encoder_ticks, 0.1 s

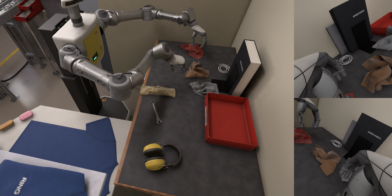R joints 84 46 -78 109 53 -60 80, 695 1 1051, 3 19 -98, 96 27 8, 44, tips 14 21 134, 25 81 136, 7 81 135, -11 82 131. L joints 65 57 -48 81 73 -59 25, 817 305 1050, 4 -19 -98, -97 22 -8, 45, tips 14 -20 134, 25 -81 135, 6 -81 135, -11 -82 132. Torso joints 715. Base. Camera 687 -881 1820, -14 61 -78, 98 22 -1
3005,2574,1159,3288,2649,1366,2953,44,14,21,134,25,81,136,7,81,135,-11,82,131,2785,2691,1507,2968,2881,1377,2336,45,14,-20,134,25,-81,135,6,-81,135,-11,-82,132,715,0,0,2048

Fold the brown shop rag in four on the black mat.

3005,2574,1159,3287,2649,1367,2952,44,14,21,134,25,81,136,7,81,135,-11,82,131,2784,2687,1502,2971,2861,1378,2364,41,15,-24,134,25,-78,135,6,-78,135,-11,-78,132,715,0,0,2048
